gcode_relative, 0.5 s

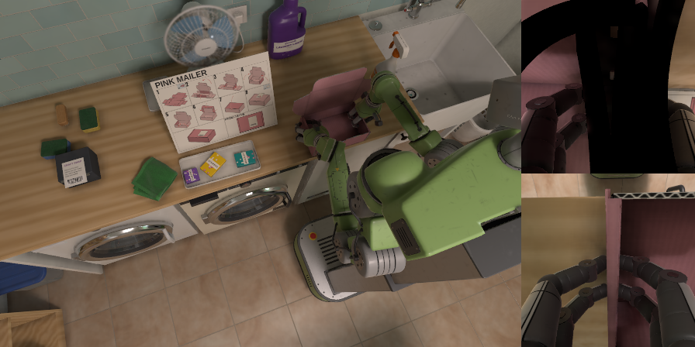R 446 -74 933, 7 0 -100, 0 100 0, 3, tips 18 -5 143, 18 14 144, -18 13 143, -18 -6 143. L 485 148 941, 77 -4 -64, 4 100 -1, 17, tips 18 19 145, 18 -15 143, -18 -13 143, -18 19 145. Base. Camera -34 549 2021, 34 -14 -93, -34 -94 2

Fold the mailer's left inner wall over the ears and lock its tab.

T1 G91 G1 X0.0 Y0.0 Z0.0 A0.0 B0.0 C0.0 S0.0
T2 G91 G1 X0.0 Y1.5 Z-9.5 A0.4 B-0.4 C0.0 S13.5
T2 M100 (index) 0.0 1.4 -0.1
